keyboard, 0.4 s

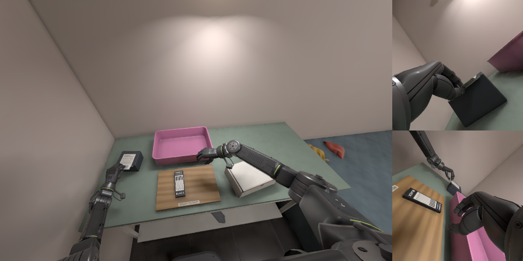R 36 619 408, -34 94 6, -93 -34 16, 26, tips 13 20 105, 17 59 106, 4 59 105, -11 59 102, -23 61 92. L -421 673 406, -1 58 81, -1 81 -58, 0, tips 13 -33 104, 17 -44 105, 3 -44 106, -11 -42 103, -24 -41 92. Base. Head -9 43. Camera 756, 0 68 73, 100 0 0

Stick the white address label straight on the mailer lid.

L> r15 w6 thumb 1 -5 -3 index 0 1 0 ring 1 1 -1
